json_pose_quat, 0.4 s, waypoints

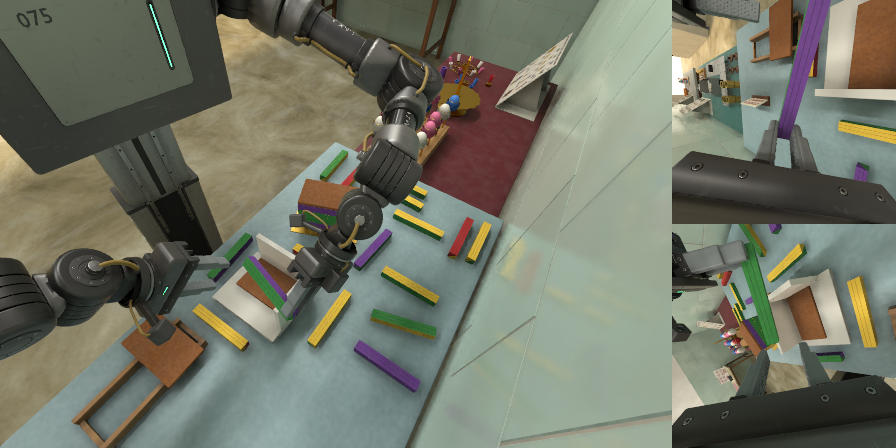R 373 -50 219, 0 71 -71, 0 -71 -71, 42. L 508 19 195, -1 -69 -72, 6 72 -69, 17. Base. Camera 708 -108 741, -41 45 -79, 69 72 5
{"right": {"position": [0.373, -0.050, 0.219], "rotation": [0.384, -0.923, 0.000, 0.002], "gripper": 0.042}, "left": {"position": [0.508, 0.019, 0.195], "rotation": [0.009, 0.029, 0.927, -0.374], "gripper": 0.017}, "base": [0.000, 0.000, 0.000]}

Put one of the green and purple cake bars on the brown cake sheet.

{"right": {"position": [0.373, -0.049, 0.220]}, "left": {"position": [0.507, 0.009, 0.179], "rotation": [-0.001, 0.000, 0.924, -0.382], "gripper": 0.015}}
